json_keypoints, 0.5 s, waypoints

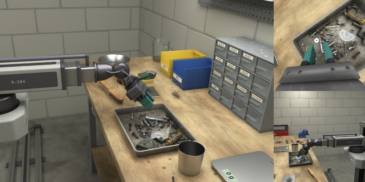R 634 -86 87, 60 -29 -74, -43 -90 0, 27. Base. Camera 233 -1078 621, 30 86 -41, 95 -32 2
{"arm": {"points": [562.1, -51.1, 176.2, 644.7, -64.4, 87.0, 624.2, -107.1, 87.0]}, "base": [0.0, 0.0, 0.000]}

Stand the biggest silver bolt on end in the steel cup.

{"arm": {"points": [558.3, -52.4, 176.6, 644.8, -56.9, 87.6, 619.4, -115.6, 88.9]}}
